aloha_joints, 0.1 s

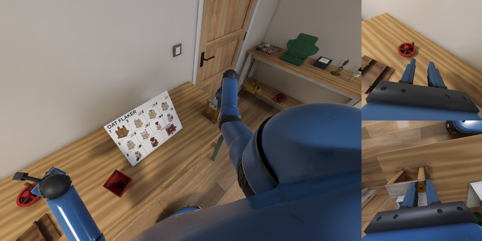R joints 39 47 56 0 -103 -52, 553 -599 168, 0 0 -100, -23 97 0, 24. L joints 9 -1 122 -28 -73 -151, 534 387 214, 61 55 -57, 67 -74 -1, 33. Torso joints 772. Base. Camera 98 -37 832, 55 -30 -78, -48 -88 0
[0.152, -0.021, 2.128, -0.491, -1.272, -2.629, 0.35, 0.681, 0.818, 0.984, -0.002, -1.801, -0.914, 0.26, 0.772, 0.000, 0.000, 0.000]

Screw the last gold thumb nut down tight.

[0.152, -0.023, 2.130, -0.491, -1.272, -2.630, 0.35, 0.682, 0.818, 0.987, -0.003, -1.805, -0.435, 0.20, 0.772, 0.000, 0.000, 0.000]
